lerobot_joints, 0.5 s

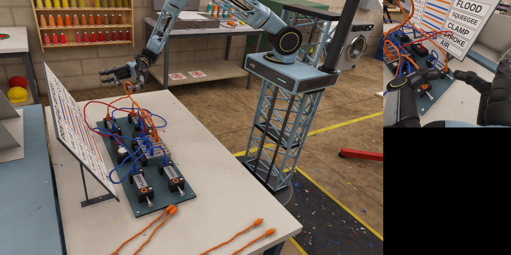R joints 25 58 -17 99 -75 -76 110, 810 -260 179, 76 54 -35, 61 -78 13, 27, tips 0 -26 158, 30 119 162, 0 24 160, -30 125 156. Torso joints 639. Base. Camera 1157 931 746, -46 -71 -54, -87 49 8
{"j1.pos": 24.8, "j2.pos": 57.7, "j3.pos": -17.3, "j4.pos": 99.5, "j5.pos": -74.9, "j6.pos": -76.1, "j7.pos": 110.1, "grip.pos": 18, "thumb_x.pos": 0.0, "thumb_y.pos": -26.5, "thumb_z.pos": 158.0, "index_x.pos": 30.3, "index_y.pos": 119.5, "index_z.pos": 161.6, "middle_x.pos": 0.0, "middle_y.pos": 23.8, "middle_z.pos": 159.9, "ring_x.pos": -30.3, "ring_y.pos": 125.3, "ring_z.pos": 156.3, "t1.pos": 639.3, "forward.pos": 0.0, "left.pos": 0.0, "turn_left.pos": 0.0}

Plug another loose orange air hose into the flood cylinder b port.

{"j1.pos": 14.9, "j2.pos": 40.8, "j3.pos": -23.3, "j4.pos": 125.0, "j5.pos": -72.0, "j6.pos": -62.8, "j7.pos": 93.2, "grip.pos": 18, "thumb_x.pos": 0.0, "thumb_y.pos": -26.1, "thumb_z.pos": 158.1, "index_x.pos": 30.3, "index_y.pos": 121.2, "index_z.pos": 159.6, "middle_x.pos": 0.0, "middle_y.pos": 24.3, "middle_z.pos": 159.6, "ring_x.pos": -30.3, "ring_y.pos": 125.4, "ring_z.pos": 156.0, "t1.pos": 639.3, "forward.pos": 0.0, "left.pos": 0.0, "turn_left.pos": 0.0}
